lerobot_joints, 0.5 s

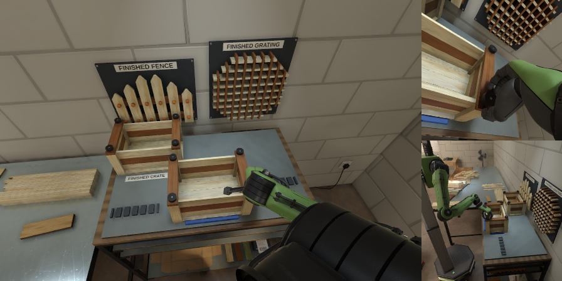R joints -25 42 129 -85 68, 332 -373 1041, -4 -8 -100, 71 -70 3, 42, tips 15 18 124, 24 75 125, 6 75 125, -10 41 66. Torso joints 930. Base. Head -35 47. Camera 115 -47 1685, 56 -39 -73, -58 -82 0
{"j1.pos": -25.0, "j2.pos": 42.1, "j3.pos": 128.5, "j4.pos": -85.3, "j5.pos": 67.7, "grip.pos": 43, "thumb_x.pos": 14.8, "thumb_y.pos": 18.2, "thumb_z.pos": 124.2, "index_x.pos": 23.9, "index_y.pos": 74.9, "index_z.pos": 125.2, "middle_x.pos": 6.0, "middle_y.pos": 74.6, "middle_z.pos": 125.4, "ring_x.pos": -9.9, "ring_y.pos": 40.5, "ring_z.pos": 65.9, "t1.pos": 930.4, "forward.pos": 0.0, "left.pos": 0.0, "turn_left.pos": 0.0, "pan.pos": -35.2, "tilt.pos": 46.9}

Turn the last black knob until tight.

{"j1.pos": -29.9, "j2.pos": 46.5, "j3.pos": 129.2, "j4.pos": -74.1, "j5.pos": 53.6, "grip.pos": 27, "thumb_x.pos": 15.0, "thumb_y.pos": 26.4, "thumb_z.pos": 124.2, "index_x.pos": 23.8, "index_y.pos": 67.1, "index_z.pos": 125.2, "middle_x.pos": 6.0, "middle_y.pos": 64.9, "middle_z.pos": 125.4, "ring_x.pos": -9.9, "ring_y.pos": 41.0, "ring_z.pos": 65.6, "t1.pos": 930.4, "forward.pos": -0.1, "left.pos": 0.0, "turn_left.pos": 0.0, "pan.pos": -35.1, "tilt.pos": 46.9}
